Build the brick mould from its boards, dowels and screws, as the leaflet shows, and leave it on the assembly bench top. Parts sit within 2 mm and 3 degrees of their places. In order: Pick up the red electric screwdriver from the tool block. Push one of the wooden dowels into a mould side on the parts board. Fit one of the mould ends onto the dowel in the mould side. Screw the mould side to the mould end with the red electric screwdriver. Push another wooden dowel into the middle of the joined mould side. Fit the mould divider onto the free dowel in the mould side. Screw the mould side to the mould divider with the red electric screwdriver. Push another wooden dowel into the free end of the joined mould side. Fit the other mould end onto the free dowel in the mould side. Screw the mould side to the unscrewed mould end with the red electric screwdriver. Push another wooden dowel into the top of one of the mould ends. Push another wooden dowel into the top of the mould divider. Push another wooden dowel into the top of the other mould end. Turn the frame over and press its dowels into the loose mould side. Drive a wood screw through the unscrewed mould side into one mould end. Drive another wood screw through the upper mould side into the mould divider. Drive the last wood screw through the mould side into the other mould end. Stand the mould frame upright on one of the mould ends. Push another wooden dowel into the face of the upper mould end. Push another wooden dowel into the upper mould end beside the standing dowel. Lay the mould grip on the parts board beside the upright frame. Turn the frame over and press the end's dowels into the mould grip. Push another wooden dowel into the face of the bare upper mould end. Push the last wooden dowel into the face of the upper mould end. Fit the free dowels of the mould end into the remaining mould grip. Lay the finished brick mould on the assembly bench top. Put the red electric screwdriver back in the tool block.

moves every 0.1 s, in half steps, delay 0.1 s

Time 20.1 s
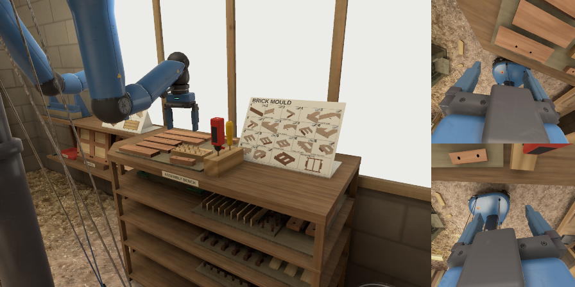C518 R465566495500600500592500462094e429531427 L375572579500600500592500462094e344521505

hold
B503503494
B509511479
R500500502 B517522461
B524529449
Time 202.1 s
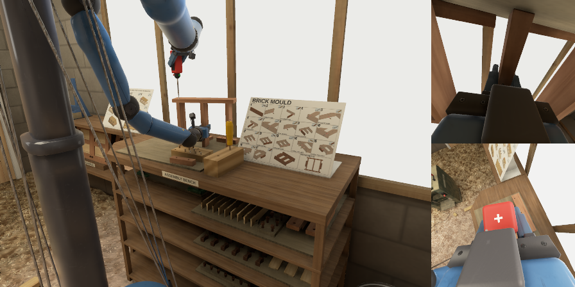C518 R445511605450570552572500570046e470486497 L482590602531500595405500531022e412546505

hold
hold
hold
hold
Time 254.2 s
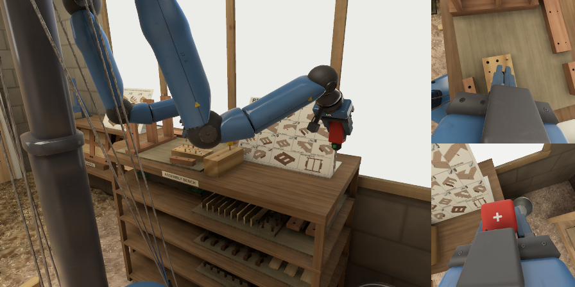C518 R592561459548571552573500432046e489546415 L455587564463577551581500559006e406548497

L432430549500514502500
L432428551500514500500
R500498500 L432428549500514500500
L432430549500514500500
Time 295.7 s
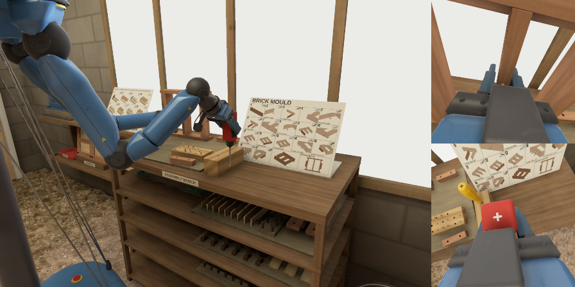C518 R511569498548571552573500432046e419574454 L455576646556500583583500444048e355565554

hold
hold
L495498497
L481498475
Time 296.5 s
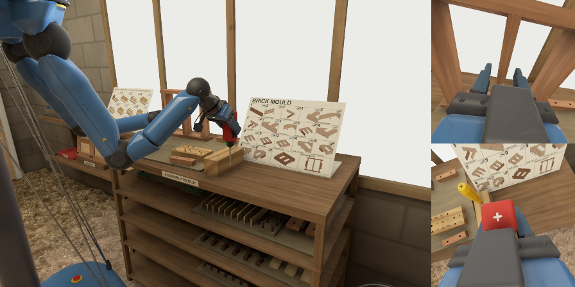C518 R511569498548571552573500432046e419574454 L446575633556502583583501444050e344573545

L486458470483498511500
L494452478479498514500
L497440477471500518500
L496422471466500523500
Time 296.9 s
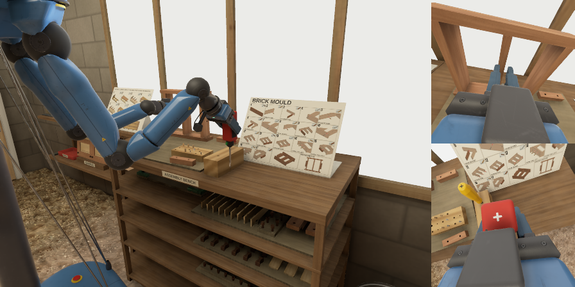C518 R511569498548571552573500432046e419574454 L444564628554522582583500445012e344573543

L498416473461500526500
L500420482460500526500
L507430504460498526500
L514444528459498528500
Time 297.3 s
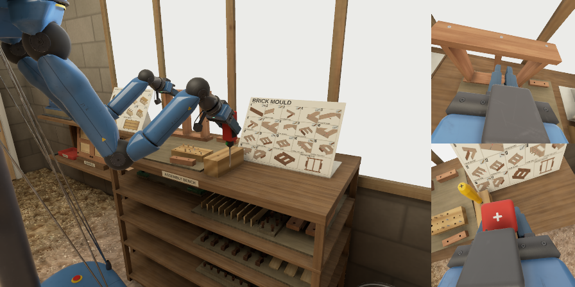C518 R511568498548571552573500432046e419574454 L444547624547554570583500445012e360563552

L518458547459498528500
L522466560460498526500
L520472560464498523500
L516478550469500520500
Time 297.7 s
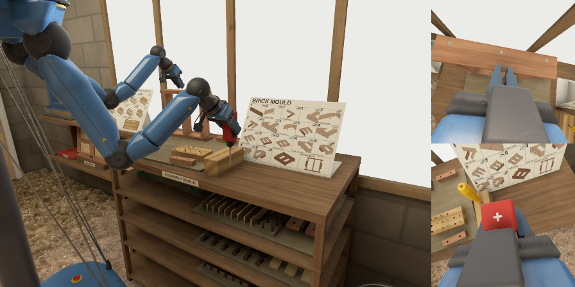C518 R511569498548571552573500432046e419574454 L449540635533580551584500446012e375538569

L509502533479500514500
L503526515490500506500
L499530504498500502500
hold
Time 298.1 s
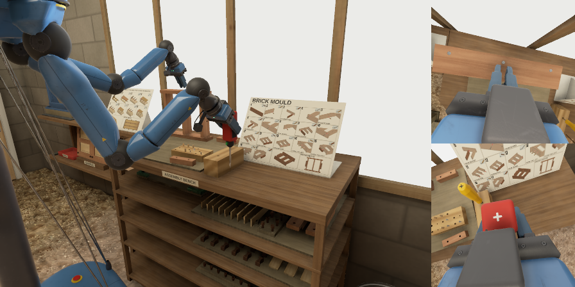C518 R511569498548571552573500432046e419574454 L451543640527587542584500446012e378530574

hold
L500498500
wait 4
L498500500
L500502502
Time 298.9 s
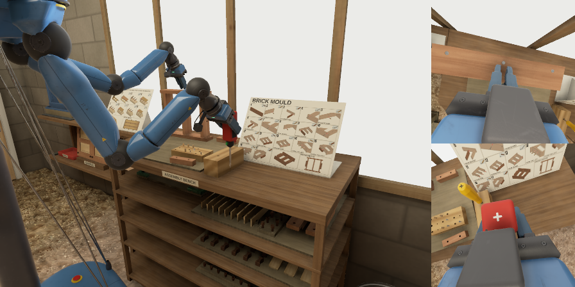C518 R511569498548571552573500432046e419574454 L451543640527587542584500446012e378530574

hold
hold
hold
L498510498
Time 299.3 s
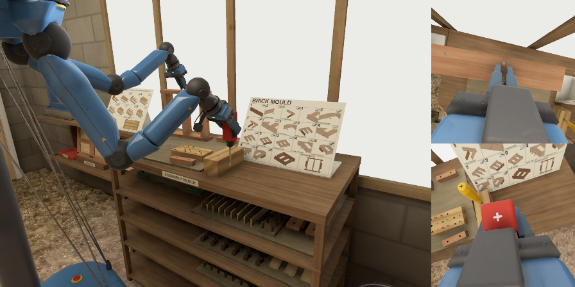C518 R511569498548571552573500432046e419574454 L451544641527587542584500446012e378530574

L497520497
L498526498
L500532500
L500544500
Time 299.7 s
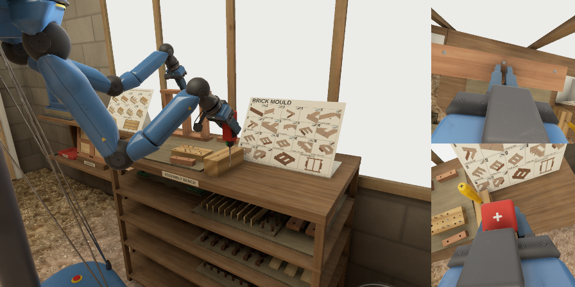C518 R510568498548571552573500432046e419574454 L451545640528586543584500446012e377532573

L502556502
L505578505
L505596505
L505600505
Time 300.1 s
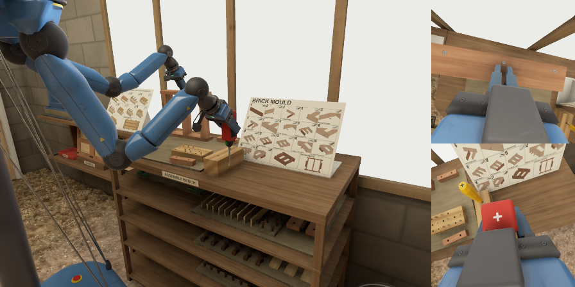C518 R510568497548570552573500432046e419574454 L451546640530584546584499446012e376533573

L510512512498500502500
hold
hold
hold
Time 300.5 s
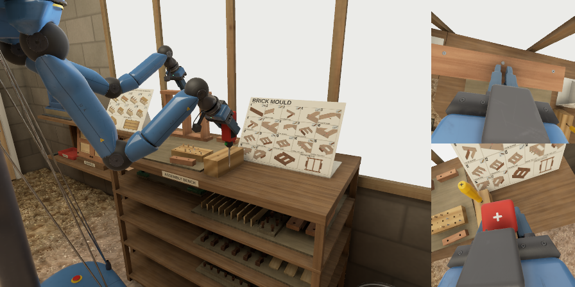C518 R511569499548571552573500432046e420574454 L452546642531583546584499446012e377533573

hold
hold
L497518497493500505500
L492522492488498510500
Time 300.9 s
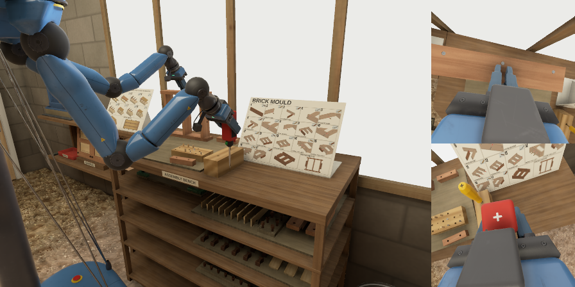C518 R510568498548571552573500432046e419574454 L451546641530584545584499446012e376533573

L491530494
R500500502 L495542497
L496552499
L498568502
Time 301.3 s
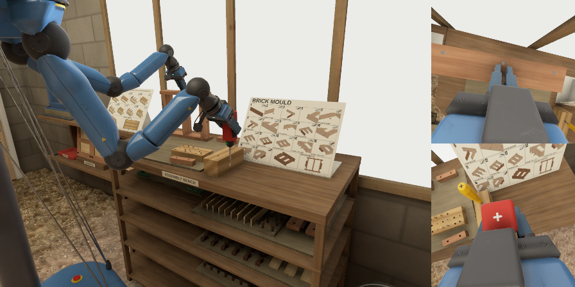C518 R510568498548571552573500432046e419574454 L451546639528586543584499446012e377533573

L501602504
L503636507
L510512512498500502500
hold
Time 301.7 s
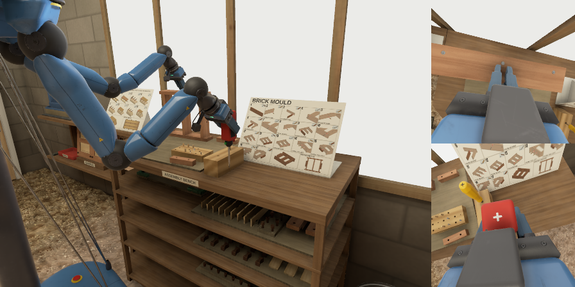C518 R510568497548570552573500432046e419574454 L451546639530584546584499446012e376534573

L508514512
L498516500498500502500
hold
hold
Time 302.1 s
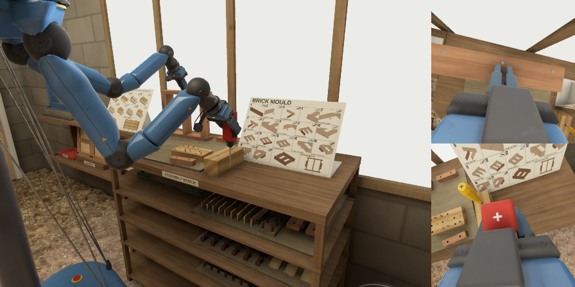C518 R510568498548571552573500432046e419574454 L452546641530584546584499446012e376533573

hold
L503514505
hold
hold
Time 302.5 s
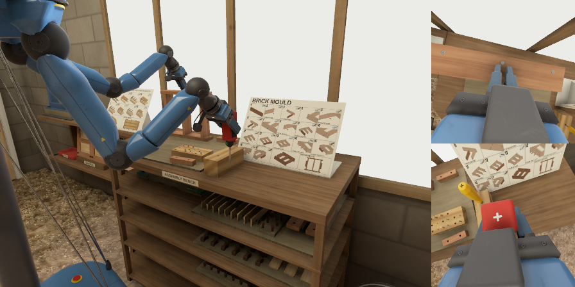C518 R510568498548571552573500432046e419574454 L452546641530584546584499446012e376533573

L488500491500500500538
L476486478504500501500
L468478468516500491500
L460482459531500480500
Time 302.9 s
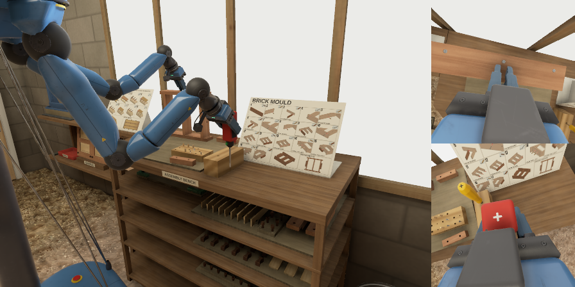C518 R511569499548571552573500432046e419574454 L449544638530582548584500446028e374540569

L458502458538500476500
L467520464540500474500
L484548480543500472500
L497574493543500472500
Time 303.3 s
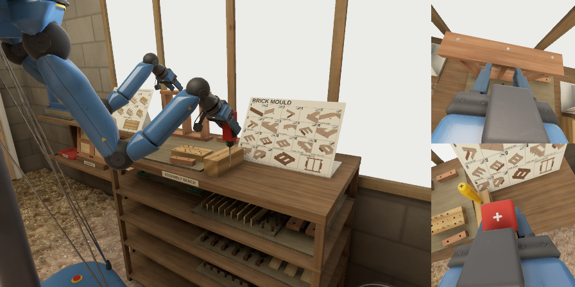C518 R511568498548571552573500432046e419574454 L441546630544559568584500446050e359562555

L502586498541498472500
L504588499541498472500
L505578497538500477500
L503568495531502480500
